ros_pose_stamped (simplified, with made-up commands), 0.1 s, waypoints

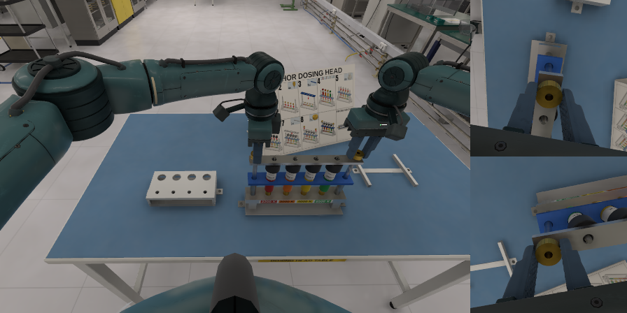R 513 -310 227, 1 0 -100, -5 100 0, 27. L 511 -56 227, 1 -2 -100, 100 -7 1, 27. Base. Head 0 45. Camera 111 -1 612, 71 0 -70, 0 -100 0
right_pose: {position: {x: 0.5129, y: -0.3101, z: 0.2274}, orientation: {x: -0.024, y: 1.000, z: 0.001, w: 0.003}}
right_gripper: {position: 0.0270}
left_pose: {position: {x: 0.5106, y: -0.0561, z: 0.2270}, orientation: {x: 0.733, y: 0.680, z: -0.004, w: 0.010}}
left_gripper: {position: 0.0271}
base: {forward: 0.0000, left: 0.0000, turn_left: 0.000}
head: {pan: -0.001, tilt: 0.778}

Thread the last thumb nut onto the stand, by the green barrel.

right_pose: {position: {x: 0.5122, y: -0.3102, z: 0.2272}, orientation: {x: 0.427, y: 0.904, z: 0.002, w: 0.001}}
right_gripper: {position: 0.0002}
left_pose: {position: {x: 0.5087, y: -0.0539, z: 0.2259}, orientation: {x: 0.960, y: 0.279, z: 0.002, w: 0.006}}
left_gripper: {position: 0.0002}
base: {forward: 0.0000, left: -0.0002, turn_left: 0.001}
head: {pan: 0.002, tilt: 0.778}
